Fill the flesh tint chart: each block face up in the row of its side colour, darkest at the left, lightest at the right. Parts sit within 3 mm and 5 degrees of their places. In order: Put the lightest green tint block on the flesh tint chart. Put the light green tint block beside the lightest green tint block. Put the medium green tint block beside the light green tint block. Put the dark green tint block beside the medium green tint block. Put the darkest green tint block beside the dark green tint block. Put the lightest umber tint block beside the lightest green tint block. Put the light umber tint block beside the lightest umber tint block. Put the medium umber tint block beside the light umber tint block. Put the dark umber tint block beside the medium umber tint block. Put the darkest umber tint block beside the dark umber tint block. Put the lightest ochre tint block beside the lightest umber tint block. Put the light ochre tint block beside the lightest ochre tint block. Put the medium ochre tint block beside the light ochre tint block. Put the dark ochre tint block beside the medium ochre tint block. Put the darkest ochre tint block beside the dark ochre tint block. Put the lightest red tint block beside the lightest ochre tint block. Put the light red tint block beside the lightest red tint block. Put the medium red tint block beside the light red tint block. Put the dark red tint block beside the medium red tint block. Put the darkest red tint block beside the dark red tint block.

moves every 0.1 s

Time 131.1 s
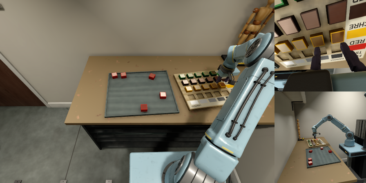C551 R625645387500600500599500512046e595552326

R453493492500502500500
R450498491500502500500
R449499490500503501500
R448500491
R448500491500502500500
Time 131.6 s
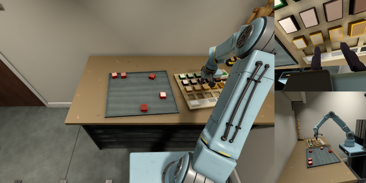C551 R597644382500600500600500508046e581541323

R450500491500503500500
R450500491500503500500
R449500491500502500500
R448500491500502500500
R449500491500502500500
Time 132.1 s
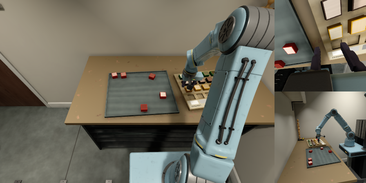C551 R569644377500600500600500503046e565534321

R449501491500502500500
R449501491500503501500
R450501491
R456503492500502500500e480498500
R462505493500503500500e482500502
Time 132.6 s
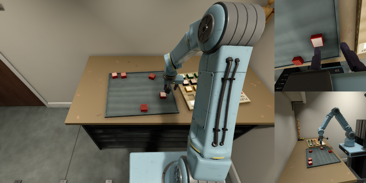C551 R543645373500600500600500498046e551532320

R473507495
R482508497
R491505498
hold
R500500500
hold
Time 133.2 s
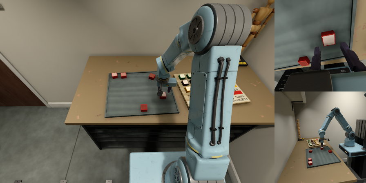C551 R536648372500600500600500497046e546533322

R501502500
R502510500
R503519499
R502520499
R501516500
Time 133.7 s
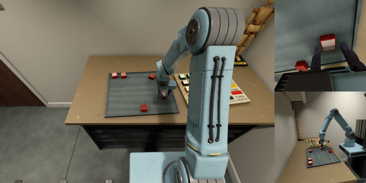C551 R537654371500600500600500498046e546536326

R500511500500501500500
R500507500
R500503500
hold
R500500500500500500460
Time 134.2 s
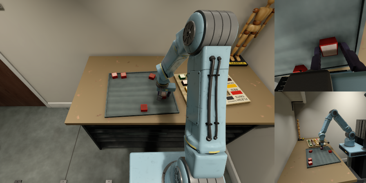C551 R538658371500600500600500497046e546538328

R500500500500500500460
R500500500500500500460
R500500500500500500464
hold
hold
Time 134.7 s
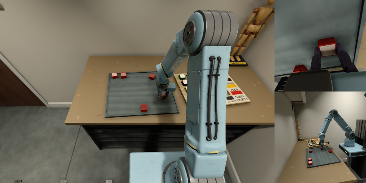C551 R538658371500600500600500497035e546538328

R500488500
R502477500500499500500
R516472498
R531475498500498500500
R544482496500496500500
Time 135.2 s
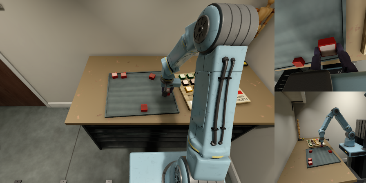C551 R544647371500600500600500499035e551532321

R551490495499495499500
R555495495499494499500
R555499495500494500500
R549504496500495500500
R542508497500495499500
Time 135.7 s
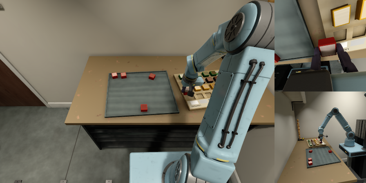C551 R572645368500600500600500509035e566531317

R529511498500496499500
R518512498500497500500
R508508499
R502503500
hold
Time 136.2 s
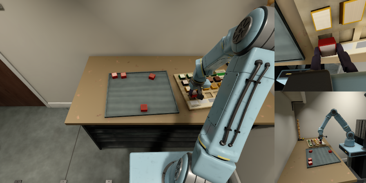C551 R581650367500600499599500514035e572534318

hold
R500505499
R500510499
R500511499
R499510500
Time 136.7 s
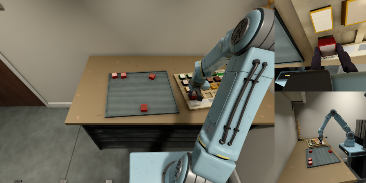C551 R581652367500600499599500514035e573535320

R499508500
R500507500
R501506500
R501505500500500499511
R500503500
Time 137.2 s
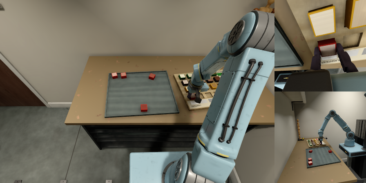C551 R581657367501600499599499514037e573537323

hold
hold
hold
hold
R499496500
R498491500
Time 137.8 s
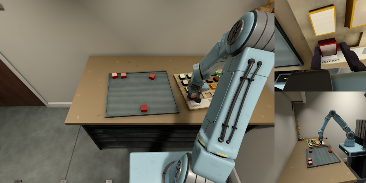C551 R581656367501600500599499514046e573537323

R498483500
R496478501
R483477506
R467482513500499501500
R455488518500498501500
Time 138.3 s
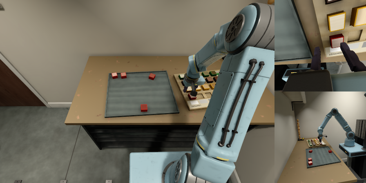C551 R571645371500600500599500514046e567532318

R451495518
R448498519500499500500
R449500519500498500500
R449501519500498500500
R449501520500498500500
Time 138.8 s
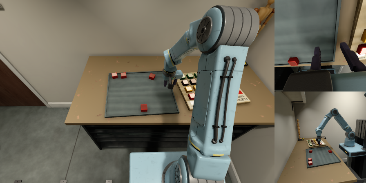C551 R543645381501600500598499517046e553535324

R448500520
R450500519500498500500
R448500519
R448500520501498501500
R449500519
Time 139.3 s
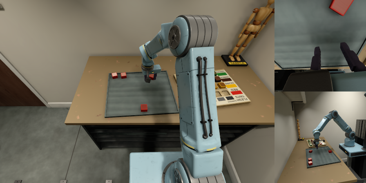C551 R518645391501600500598499520046e538541332

R450501519500499500500e476519514
R449501520500498500500
R450501520
R449500519500498501500
R449500519
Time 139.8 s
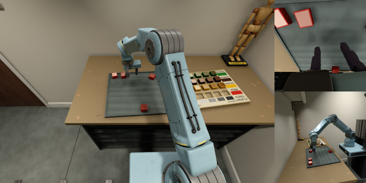C551 R487645403500600500597500524046e523554339

R451501519500499500500
R451502519501498500500
R454504518
R461505515500499501500
R471507511500499501500
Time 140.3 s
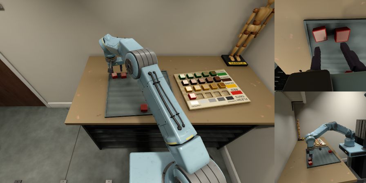C551 R463647412500600500597500526046e506574345

R482508507
R491505504
hold
R500500500
hold
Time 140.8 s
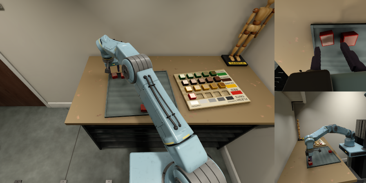C551 R460649414500600500596500526046e502581346

R500501500
R500509501500499500500
R499517501
R499519500
R500516499
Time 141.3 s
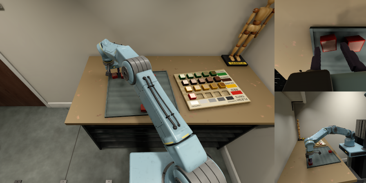C551 R459655414500600500596500527046e502584347

R500512500
R500508500
R500503500
hold
R500500500500500500460
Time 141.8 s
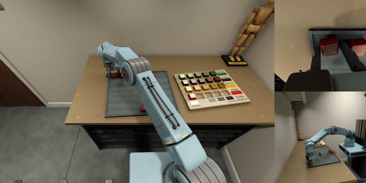C551 R459658414500600500596500527046e502586347

R500500500500500500460
R500499500500500500460
R500500500500500500464
hold
hold
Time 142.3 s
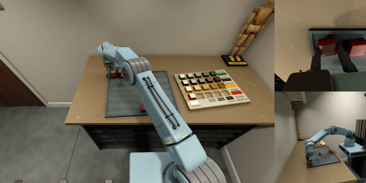C551 R459658414500600500596500527035e502586347

R500488500
R503477499
R516472495
R531476491500501500500
R544482487
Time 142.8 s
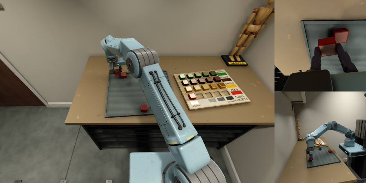C551 R466648412500600500596500527035e507573345

R550490483500501499500
R553496482499502499500
R553498482
R554499483500501500500
R553499483500502500500
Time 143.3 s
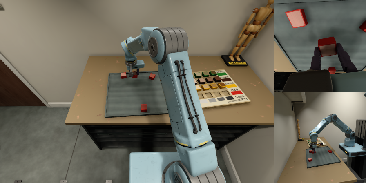C551 R495645402500600500597500524035e525552339

R553499483
R552499483500501499500e532481489
R553499483500502499500
R554499483
R553499483499501500500
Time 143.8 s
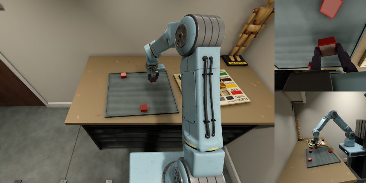C551 R524644393500600500598500521035e542541332

R553499483500502500500
R553499483500502500500
R553499483
R552499484500501500500
R552499484500502499500
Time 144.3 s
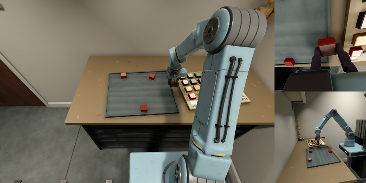C551 R555644382500600500598500518035e558536325

R554499483500502499500
R554500483499502500500
R553500483
R552501484500502500500
R547505485
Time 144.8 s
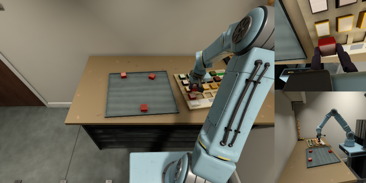C551 R584644373500600500599500515035e572533318

R541510487500501499500
R528512491500501499500
R517512495
R508509497
hold
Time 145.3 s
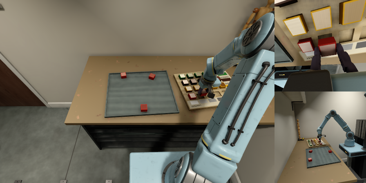C551 R595650369501600500599499514035e580536318

hold
hold
R500505499
R500509498
R500511499
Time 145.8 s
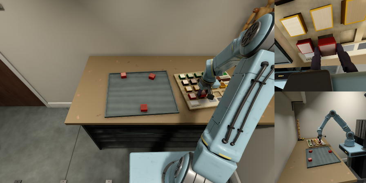C551 R595652368501600500599499514035e580537319

R500510500
R500508501
R500506500
R500506500
R500506500500500500511
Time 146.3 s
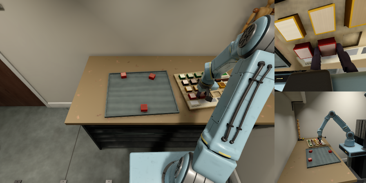C551 R595656369501600500599499514035e581539322

hold
R500501500
hold
hold
hold
R499496500
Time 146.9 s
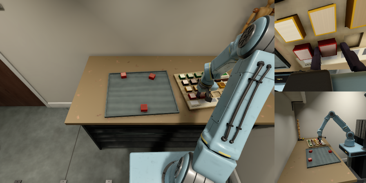C551 R595656369501600500599499514046e581540322

R498491500
R498483499
R496478500
R483478506
R467482513
